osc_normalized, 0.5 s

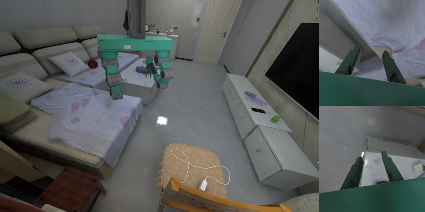R 320 -215 657, 17 -3 -98, 20 98 0, 50. L 302 250 637, 21 1 -98, -6 100 0, 60. Base. Camera -1053 258 1334, 70 -35 -63, -38 -92 9

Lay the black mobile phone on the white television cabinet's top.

[0.000, 0.000, 0.000, 0.000, 0.000, 0.000, 0.04, 0.000, 0.000, 0.000, 0.000, 0.000, 0.000, -0.15, -0.495, -0.035, 0.499]
